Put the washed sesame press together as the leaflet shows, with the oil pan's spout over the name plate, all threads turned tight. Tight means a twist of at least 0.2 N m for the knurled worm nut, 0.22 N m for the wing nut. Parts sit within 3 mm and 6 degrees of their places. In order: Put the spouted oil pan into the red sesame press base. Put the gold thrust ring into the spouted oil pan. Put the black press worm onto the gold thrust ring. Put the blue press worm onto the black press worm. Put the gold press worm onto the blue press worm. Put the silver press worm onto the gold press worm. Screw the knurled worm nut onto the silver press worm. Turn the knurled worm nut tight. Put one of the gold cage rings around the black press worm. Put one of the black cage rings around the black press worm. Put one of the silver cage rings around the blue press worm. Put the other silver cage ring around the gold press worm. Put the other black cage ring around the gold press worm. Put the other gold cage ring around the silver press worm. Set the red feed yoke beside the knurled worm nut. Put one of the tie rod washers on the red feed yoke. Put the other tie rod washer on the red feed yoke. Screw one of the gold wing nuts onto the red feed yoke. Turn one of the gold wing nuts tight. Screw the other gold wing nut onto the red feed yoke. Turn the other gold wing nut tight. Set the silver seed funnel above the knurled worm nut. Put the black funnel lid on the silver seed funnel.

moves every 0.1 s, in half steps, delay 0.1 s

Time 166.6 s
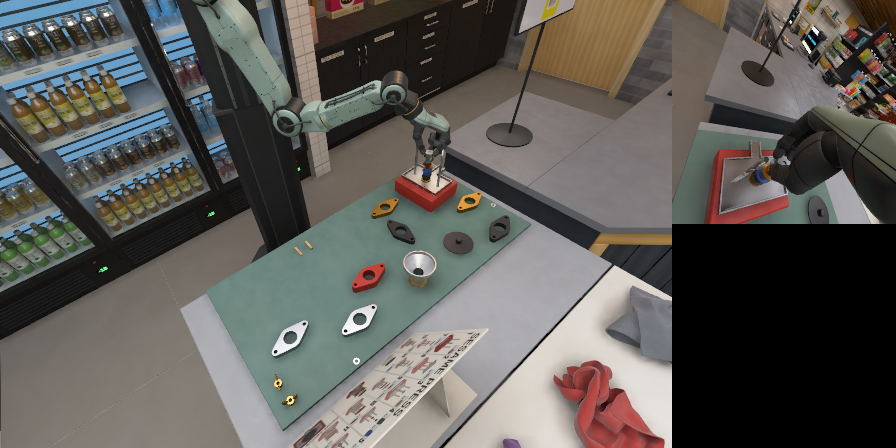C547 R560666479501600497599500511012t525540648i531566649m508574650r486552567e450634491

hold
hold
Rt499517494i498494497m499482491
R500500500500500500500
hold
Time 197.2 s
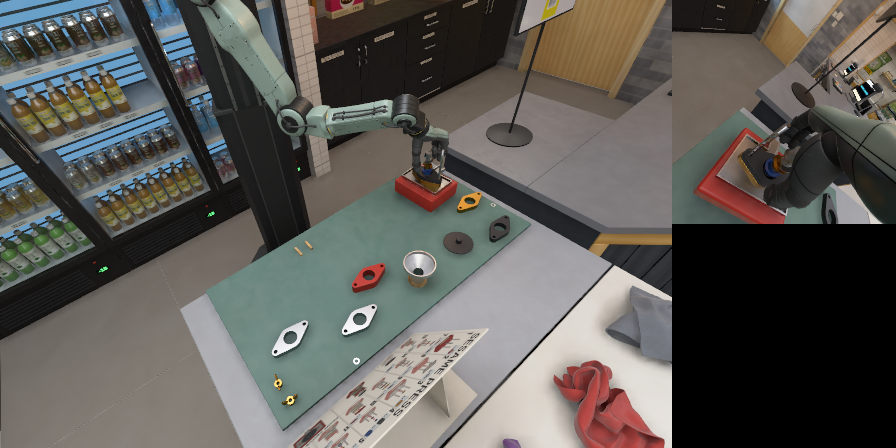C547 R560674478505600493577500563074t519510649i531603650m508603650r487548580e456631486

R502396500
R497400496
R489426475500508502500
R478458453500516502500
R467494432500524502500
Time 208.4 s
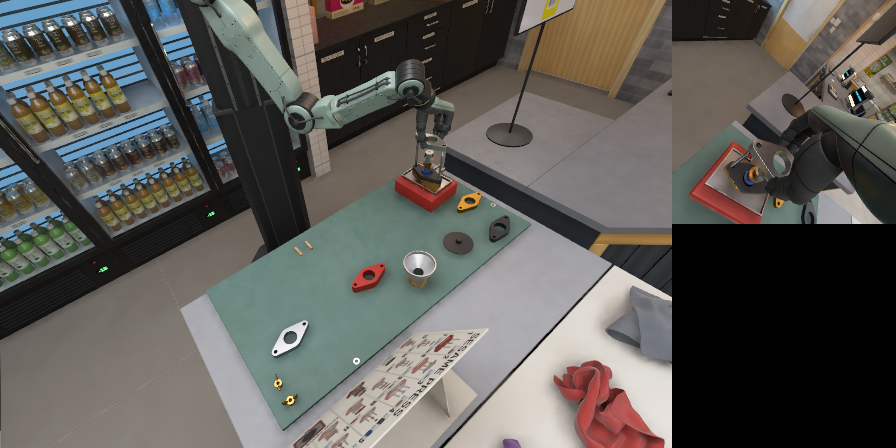C547 R560655477504600495576500565049t519521649i531589650m508589650r487552567e462628483

R500508500
R500504502
R498502500
R498502500
Rt504541488
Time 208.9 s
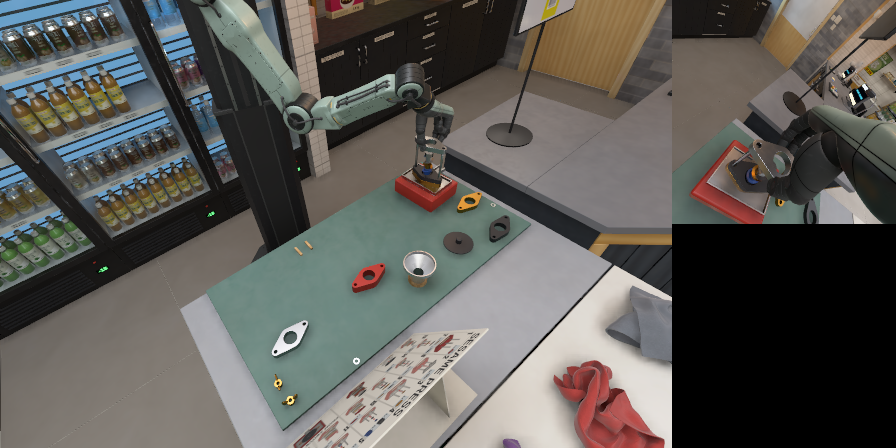C547 R560657478504600494577501564049t519521649i531589650m508589650r487552567e461628484

hold
hold
R500506500
R500518500
R498538500
R498554500
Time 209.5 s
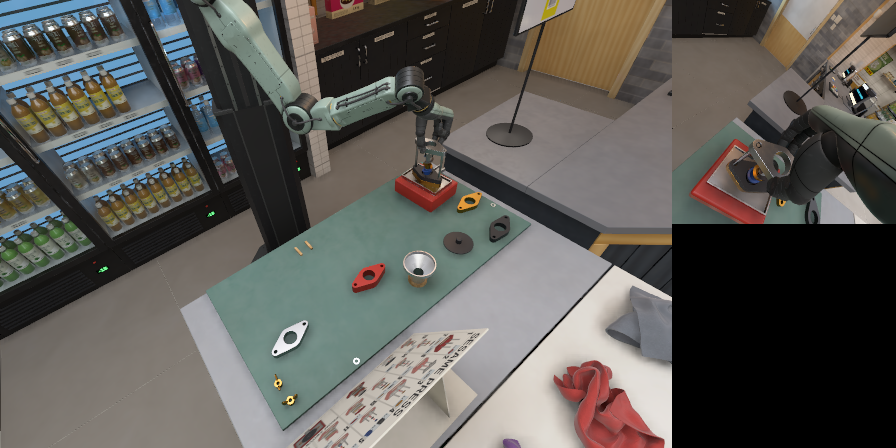C547 R560660478504600494577501564049t519520649i531589650m508589650r487552567e461629484

R498564500
R500564500
R498556500
R498546500
R498532500
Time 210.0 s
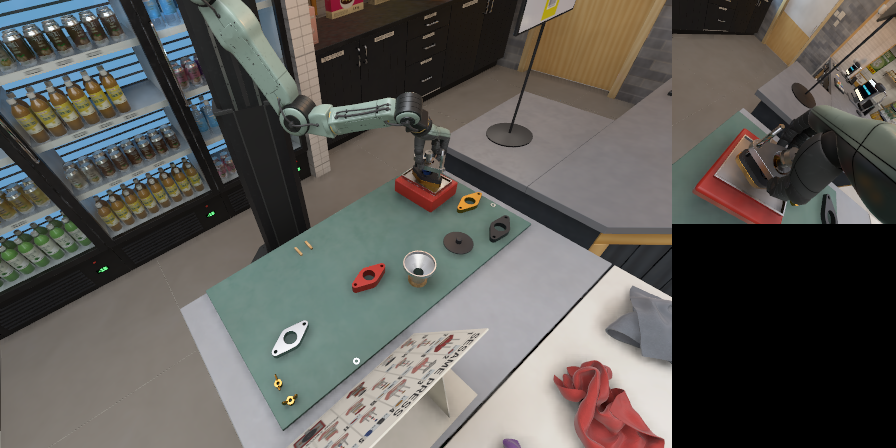C547 R560677478503600494577501564049t519520649i531589650m508589650r487552567e458630485

R498518500
hold
R500498500
hold
hold
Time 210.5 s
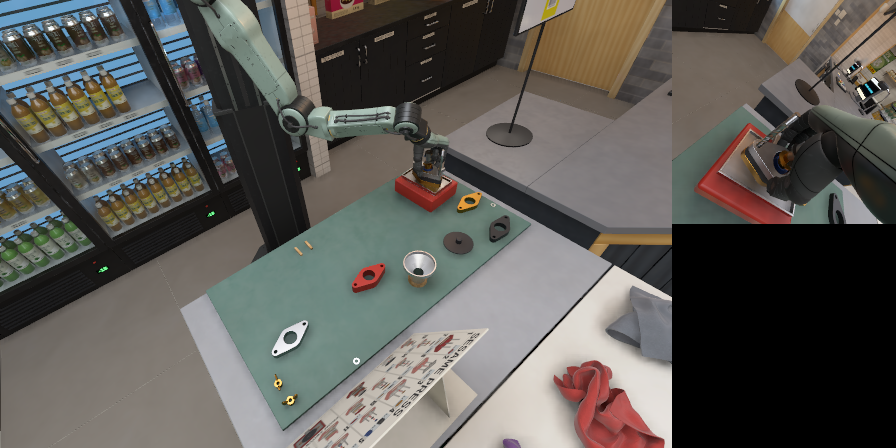C547 R560683478504600494577501564049t519520649i531589650m508589650r487552567e457631486

R498498500t503531492i498484496m499484495
Rt501511499i499494499m500494499
Rt500499500i500501500m501500500
Rm500501500
Ri500501500
Rt500501500i500501500m500501500
Rt500498500i500503500m500503500
R500500500t500495500i500507500m500506500r500498504
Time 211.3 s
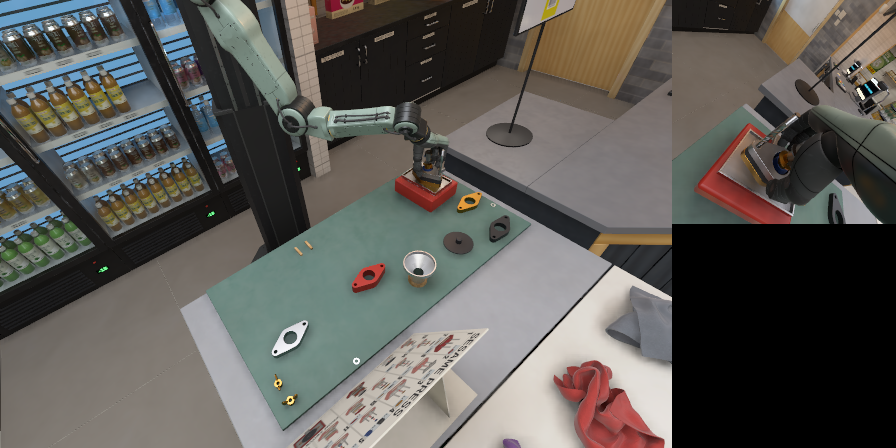C547 R560683478504600494577501564055t519518649i531591650m508591650r487552567e457631486

Rt500492499i500509500m500508499r500497507
Rt500496500i500506500r500497508
Ri500502500m500502500r500499507
Rt500501500r500500505
Rt500501500r500500503
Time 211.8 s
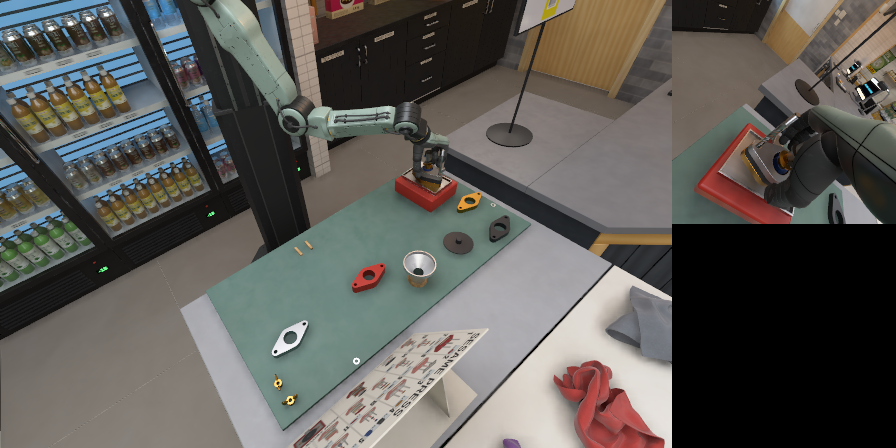C547 R560683478504600494577501564069t519511649i531600650m508600650r487548576e457631486

Rr500500502
hold
hold
R500486500t500497500i500503500m500504500
R500466500
R500438500
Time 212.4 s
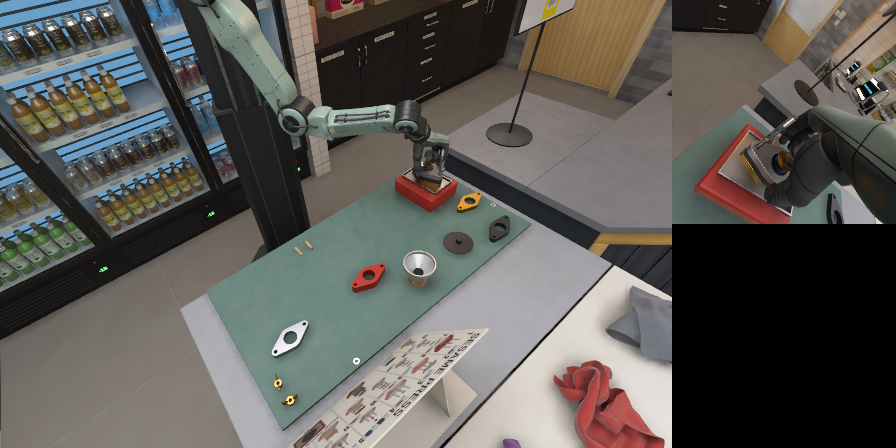C547 R560680478504600494577501564071t519511649i531601650m508601650r487548580e457631486

R500414500
R500400500
R498398498
R493398491
R483412478
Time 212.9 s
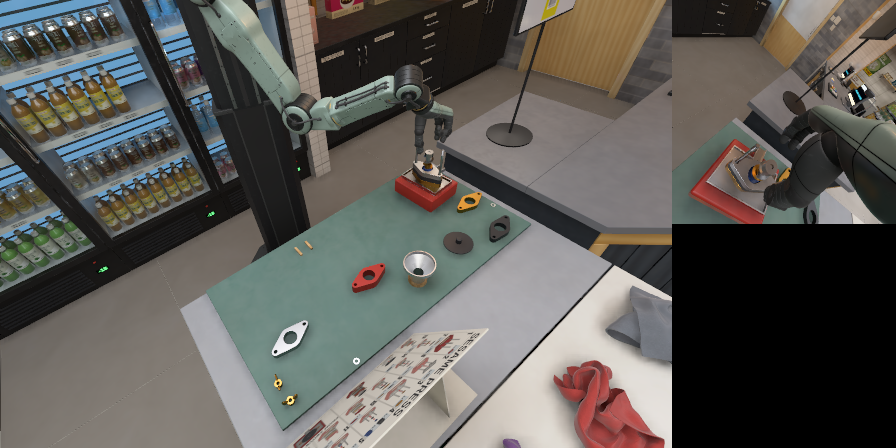C547 R560655477505600493577501564074t519510649i531603650m508603650r487549580e461629484

R466452456502512502500
R449496436502522502500
R438520426500526500500
R435528422500526500500
R437530422500524502500
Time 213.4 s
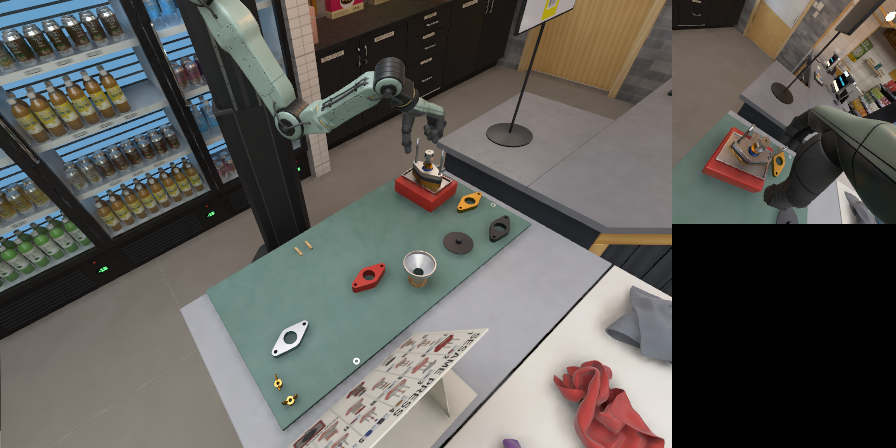C547 R548649462504600494586500551074t519510649i531603650m508603650r487549580e455631480

R439530421500524502500
R439530421498524500500
R437532422498524500500
R437530422498524502500
R437530422498524502500
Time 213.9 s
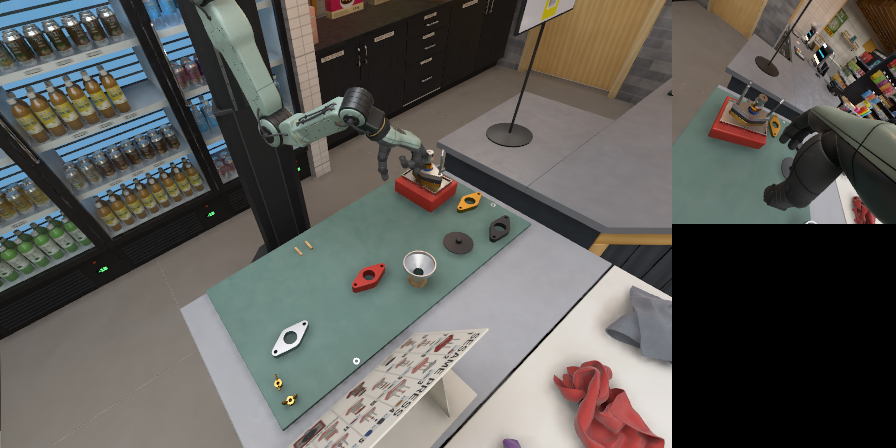C547 R530658440503600493596499529074t519510649i531603650m508603650r487549580e441635479

R437530422498522500500
R437530422500524500500
R437530422500524502500
R439530421498524502500
R437530422498524500500
